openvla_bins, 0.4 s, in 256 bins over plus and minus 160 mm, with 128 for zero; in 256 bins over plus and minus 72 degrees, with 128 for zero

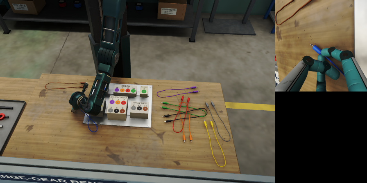R -356 73 1251, -42 21 88, 59 80 9, 16, tips 0 29 106, 8 5 149, -9 5 149. Base. Camera 1866, 0 -63 -77

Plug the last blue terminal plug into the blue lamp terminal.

129 115 112 128 128 128 1 128 128 126 127 127 127 129 127 127 128 128 128
